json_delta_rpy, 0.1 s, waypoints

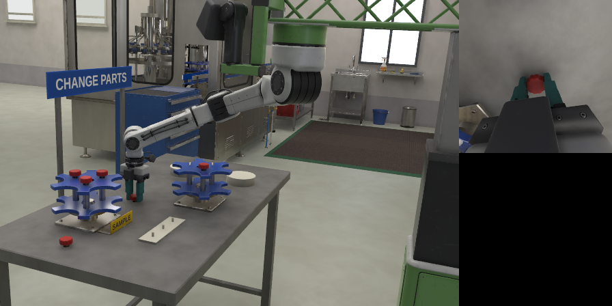R 924 -162 17, -1 0 -100, 100 -6 -1, 33. Base. Camera 60 1253 604, 33 -91 -24, -94 -35 5

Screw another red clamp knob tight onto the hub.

{"arm": {"position": {"x": -1.5, "y": -3.5, "z": 27.5}, "rotation": {"roll": 0.0, "pitch": 0.0, "yaw": 8.0}, "grip": 0.00}, "base": {"forward": -0.1, "left": 0.3, "turn_left": 0.0}}
